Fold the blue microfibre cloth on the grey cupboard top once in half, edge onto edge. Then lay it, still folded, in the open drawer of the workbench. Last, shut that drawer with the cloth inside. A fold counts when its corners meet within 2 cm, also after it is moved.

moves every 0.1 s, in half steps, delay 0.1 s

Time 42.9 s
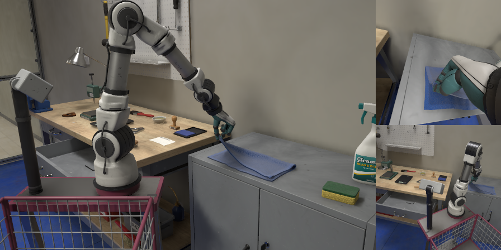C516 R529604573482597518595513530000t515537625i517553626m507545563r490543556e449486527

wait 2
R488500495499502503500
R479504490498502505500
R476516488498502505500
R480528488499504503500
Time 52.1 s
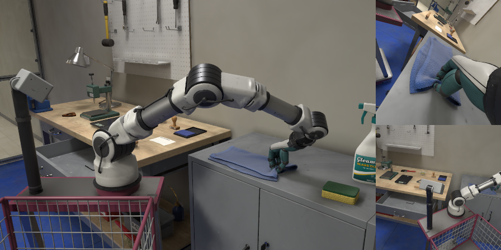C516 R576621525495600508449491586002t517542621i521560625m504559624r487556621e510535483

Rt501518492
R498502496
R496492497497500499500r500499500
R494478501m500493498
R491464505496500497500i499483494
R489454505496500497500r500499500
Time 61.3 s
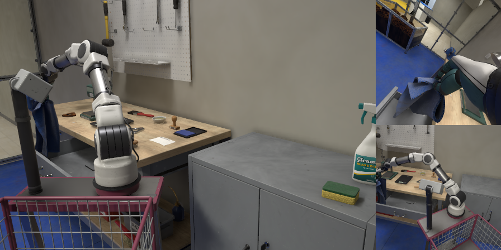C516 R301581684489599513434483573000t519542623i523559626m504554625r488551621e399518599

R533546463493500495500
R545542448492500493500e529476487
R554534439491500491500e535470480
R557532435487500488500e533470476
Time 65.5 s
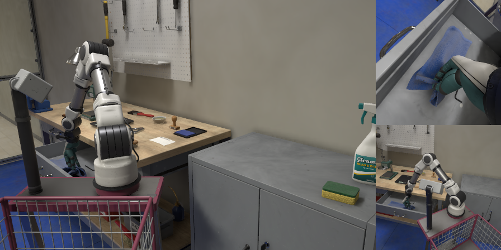C516 R352655628528591469439542567000t520541624i524558627m505553625r488549621e402517599

R483432515507500505500
R480434522506500508500
R472430528509500509500
R466430535511500508500
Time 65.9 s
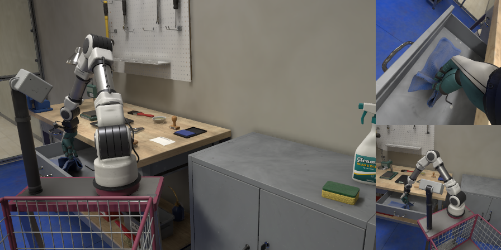C516 R348642632524593473437536569000t520541624i524558627m505553625r488549621e407511594

R459428539512500510500
R461432542510500511500
R463438541510500511500
R462442540510500511500i496479491
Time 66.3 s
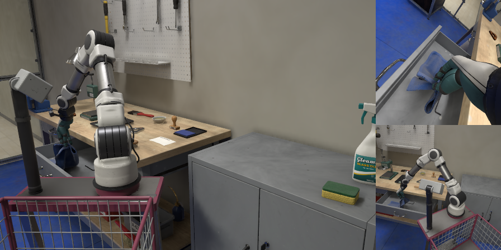C516 R340628641518596480435527571000t520541624i524558627m505553625r488549621e410508591

R461446538512500510500
R464448539511500508500
R464452536511500508500t499526487i491482492
R464454536510500511500t500526488i490483493
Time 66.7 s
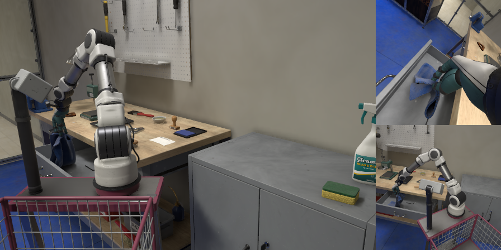C516 R332616650511599488434517573000t519542624i530556626m505553625r488549621e410507590

R467458532509500509500i492482492
R475466526508500507500t502525488i495480491
R485478514m500492496
R496490505i498478491
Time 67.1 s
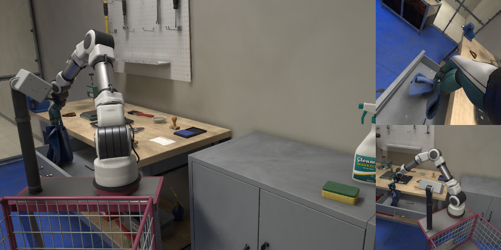C516 R325608657505600494433508574000t516543623i522558627m504554625r488549621e409507591

hold
hold
hold
hold
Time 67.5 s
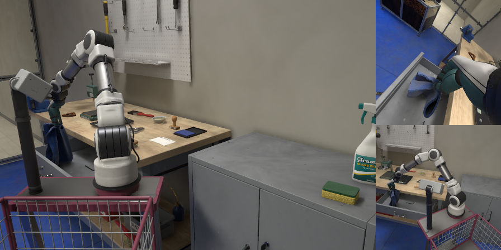C516 R325607658505600495433507574000t518542624i518559627m504552625r488549621e409508591

hold
hold
hold
hold
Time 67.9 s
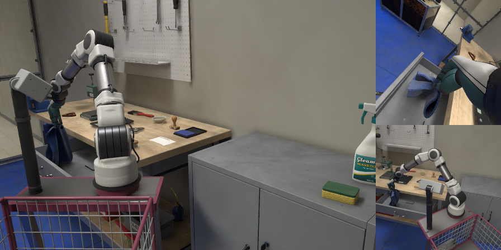C516 R325607658505600495433507574000t518542624i518559627m504552625r488549621e409508591

hold
hold
hold
hold
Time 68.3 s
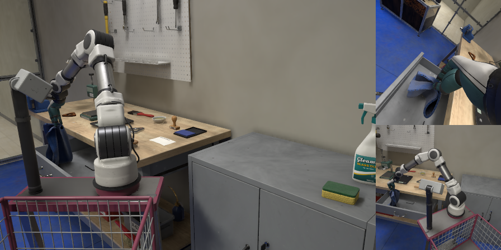C516 R325607658505600495433507574000t518542624i518559627m504552625r488549621e409508591

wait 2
R504480491500498500500
R510458484499496498500
R516436478499494498500
R522430473496494497500
R528428463496492497500e549474473
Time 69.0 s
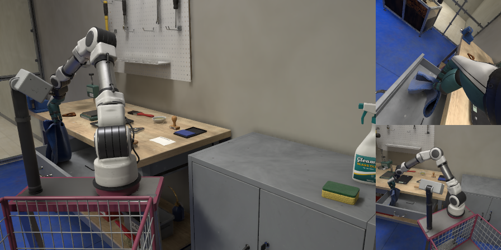C516 R327600656506600494431508572000t518542624i518559627m504552625r488549621e413505588

R535432455495490496500
R542444450495488494500
R546450445494484492500
R551462441494482492500
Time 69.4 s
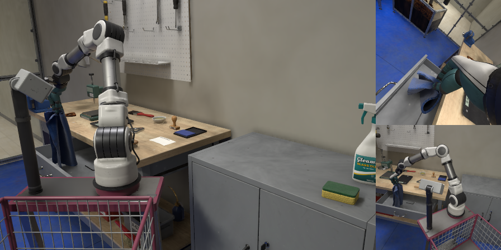C516 R334587647509599492427512567000t519542624i518559627m504552624r488549621e422498580

R551470438492484493500
R551478438492484493500
R549484441494486492500r500499500
R545488448495488491500
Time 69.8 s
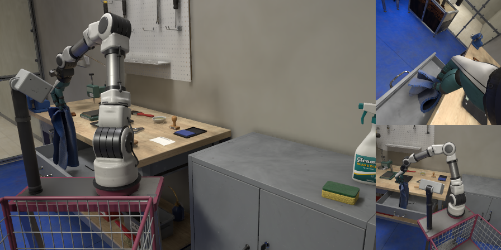C516 R345581634515598489420519557000t519542624i518559627m504552624r488549621e431493570

R543492449496488493500
R543496451495488494500
R541498452495488494500e518488460
R540500451496488493500e514488457
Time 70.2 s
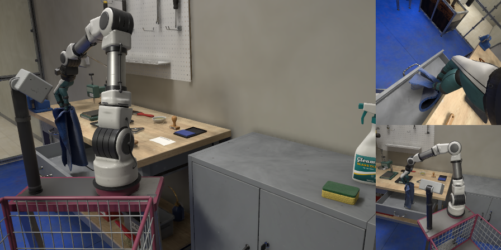C516 R355579624521597488416524549000t519542624i518559627m504551624r488548621e435489559

R540500451496488493500e506488450
R538500456496490493500e500488451
R532500461497492495500e497490454
R518498478498494496500e498496474
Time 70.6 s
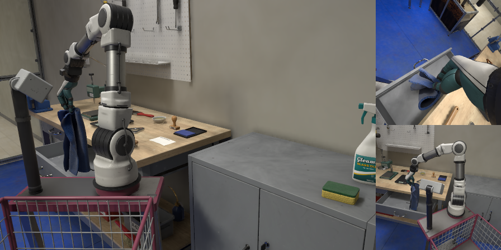C516 R363580614527596488414529541000t519542624i518559627m504551624r488548621e436486548

R506498490e499498494
Re501500502
hold
hold
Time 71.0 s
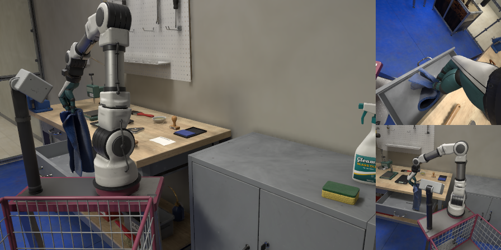C516 R366580611528595488413531538000t519542624i518559627m504551624r488548621e436485545

hold
hold
hold
hold
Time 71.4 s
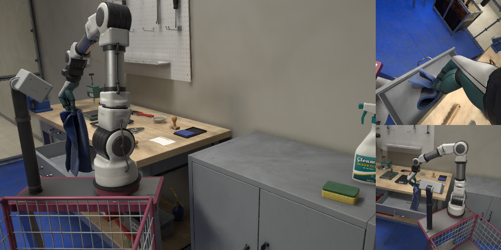C516 R366580611528595488413531538000t519542624i518559627m504551624r488548621e436485545

hold
hold
hold
hold
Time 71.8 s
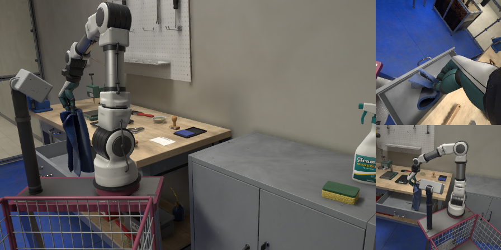C516 R366580611528595488413531538000t519542624i518559627m504551624r488548621e436485545

hold
hold
hold
hold
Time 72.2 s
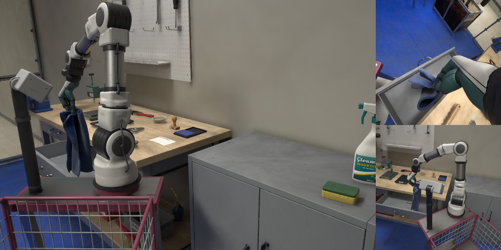C516 R366580611528595488413531538000t519542624i518559627m504551624r488548621e436485545

hold
hold
hold
hold
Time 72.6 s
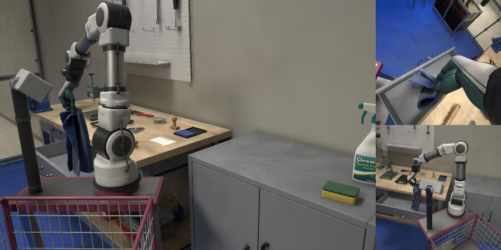C516 R366580611528595488413531538000t519542624i518559627m504551624r488548621e436485545

hold
hold
hold
hold
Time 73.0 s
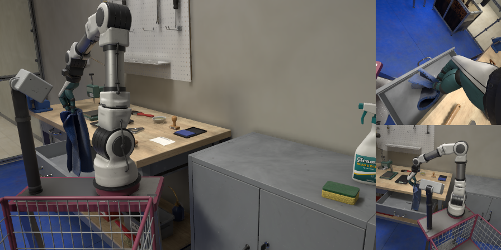C516 R366580611528595488413531538000t519542624i518559627m504551624r488548621e436485545

hold
hold
hold
hold
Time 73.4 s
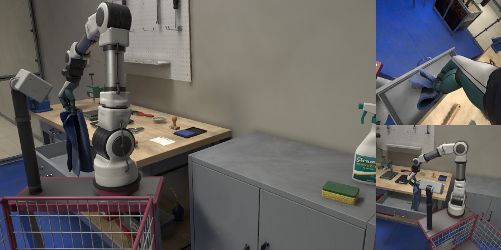C516 R366580611528595488413531538000t519542624i518559627m504551624r488548621e436485545

hold
hold
hold
hold
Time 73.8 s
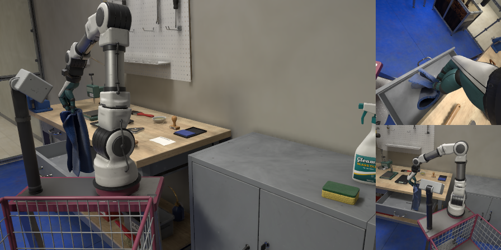C516 R366580611528595488413531538000t519542624i518559627m504551624r488548621e436485545

hold
hold
hold
hold
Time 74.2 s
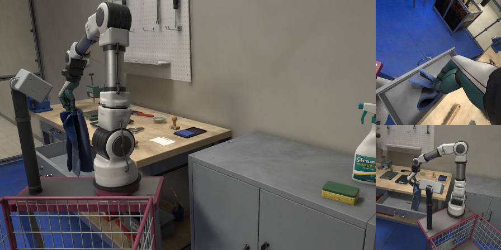C516 R366580611528595488413531538000t519542624i518559627m504551624r488548621e436485545

hold
hold
hold
hold
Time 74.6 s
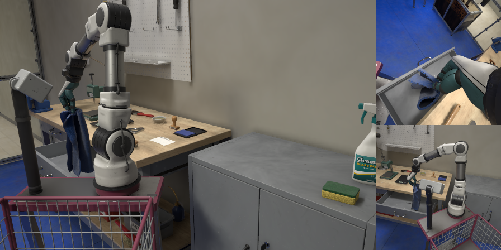C516 R366580611528595488413531538000t519542624i518559627m504551624r488548621e436485545

hold
hold
hold
hold
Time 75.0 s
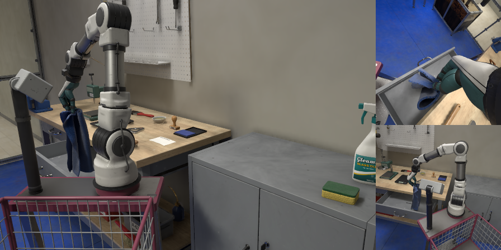C516 R366580611528595488413531538000t519542624i518559627m504551624r488548621e436485545

hold
hold
hold
hold
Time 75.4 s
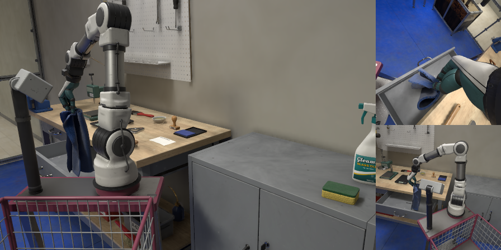C516 R366580611528595488413531538000t519542624i518559627m504551624r488548621e436485545

hold
hold
R499502498500516500500
R498510501500530500500
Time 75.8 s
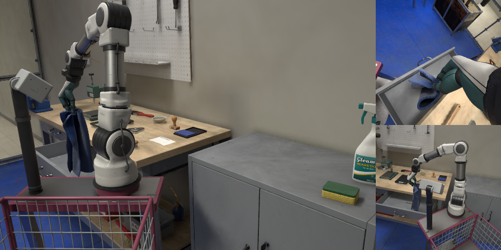C516 R366580611528595487413531539000t519542624i518559627m504551624r488548621e436485545

R496514502500536500500
R496514502500538500500
R496514505500536500500
R493516508500530500500
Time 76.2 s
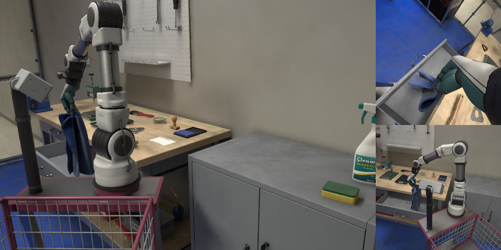C516 R365584612524595480427531561000t519542624i519558627m504551624r488548621e430485541

R484522517502520499500
R474526524502512499500
R466528535
R460524541
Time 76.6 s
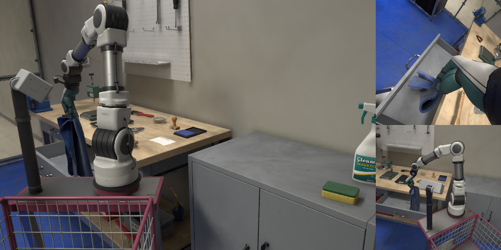C516 R361589616521595477436531570000t518542624i519558627m504551624r488548621e432486551

R456522545500498500500
R452520547
R453520549503496501500
R452520547503496501500
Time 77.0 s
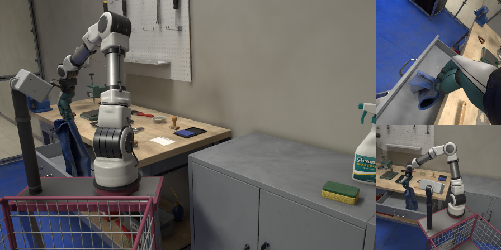C516 R353594625521595477435532569000t519542624i519558627m504551624r488548621e431492569

R456524545500496500500
R457530544499494498500
R458536541499494498500
R460540541499492498500
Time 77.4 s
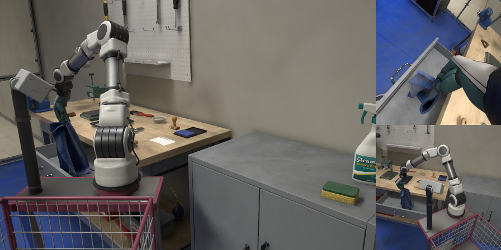C516 R343600637523595477433532567000t519542624i519558627m504551624r488548621e425500583

R462542540499492498500
R464542539499492498500
R467536532500492500500
R472530528500494500500e482542543
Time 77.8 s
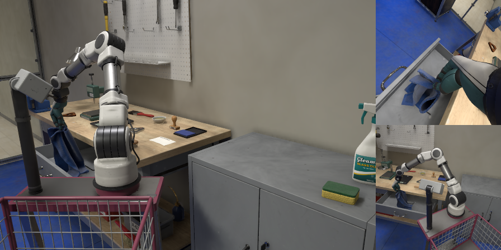C516 R335610645526594477429534562000t519542624i519558627m504551624r488548621e418510596

R482516514500496500500
hold
hold
hold
